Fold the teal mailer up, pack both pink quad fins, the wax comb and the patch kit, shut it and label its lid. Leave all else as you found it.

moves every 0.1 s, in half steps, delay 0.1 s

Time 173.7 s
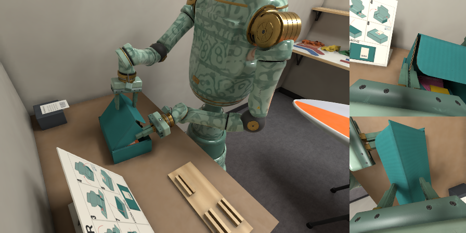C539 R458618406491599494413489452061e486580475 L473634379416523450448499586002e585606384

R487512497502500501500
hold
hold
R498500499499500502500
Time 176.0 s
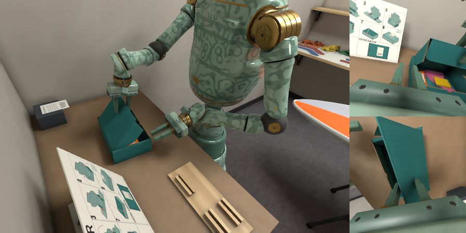C539 R455621404489599494415488449038e485578474 L491631375416523451449498586022e602602378

R515530510484498528500 L493496457e497490473
R515534510482498530500 L485496471e489498485
R513534509485498527500 L481496479498498499500e485500490
R511528509489500522500 L481498486498500496500
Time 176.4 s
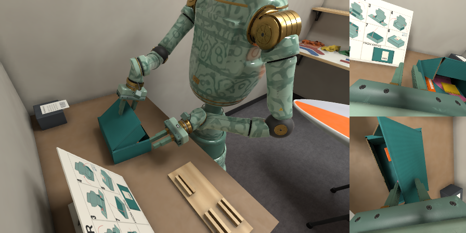C539 R458627406470593481420464451038e488587485 L490630366416523451449498586022e602599372

R506518505494500513500 L478498489500502494500
L479496490501502493500
L481496489501500490500
L481498489499502489500
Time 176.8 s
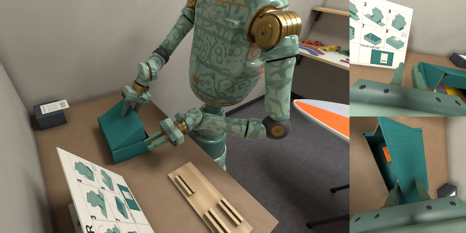C539 R460629407462589477424455453038e489591490 L485629363417527451450501586022e598599369

L479498490500502487500
L479498490502502486500
L481498491500504484500
L481496491500506482500
